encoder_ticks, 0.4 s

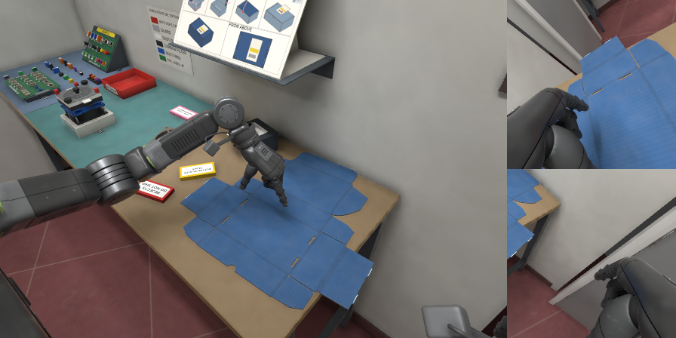R joints 46 112 -32 122 97 -56 23, 367 -437 243, 0 0 -100, 100 0 0, 72, tips 15 -12 123, 16 105 124, 7 43 75, -10 40 66, -21 39 60. L joints 66 11 -40 70 66 -90 -40, 562 25 97, -1 7 -100, -17 98 7, 72, tips 15 12 123, 16 -106 124, 6 -43 75, -10 -40 66, -21 -39 60. Torso joints 251. Base. Camera 121 -313 643, 59 49 -64, 62 -79 -3
2572,3327,1687,3437,3151,1410,2307,72,15,-12,123,16,105,124,7,43,75,-10,40,66,-21,39,60,2794,2170,1595,2847,2804,1029,1598,72,15,12,123,16,-106,124,6,-43,75,-10,-40,66,-21,-39,60,251,0,0,2048

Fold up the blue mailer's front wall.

2572,3326,1685,3437,3150,1411,2307,72,15,-12,123,16,106,124,6,43,76,-10,40,67,-20,38,60,2774,2183,1613,2825,2833,1055,1478,72,15,12,123,16,-106,124,6,-43,75,-11,-40,67,-21,-39,60,252,0,0,2048
